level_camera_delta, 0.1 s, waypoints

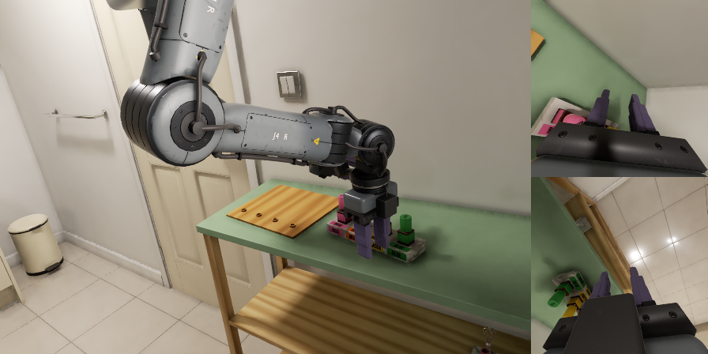R 149 416 644, 0 100 0, -83 0 -56, 38. L 189 380 944, 82 55 16, 56 -72 -41, 36. Base. Camera 538, -5 36 93, 99 14 0

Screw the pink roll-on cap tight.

R500500501500499500500 L507504503469471505500 B500500500
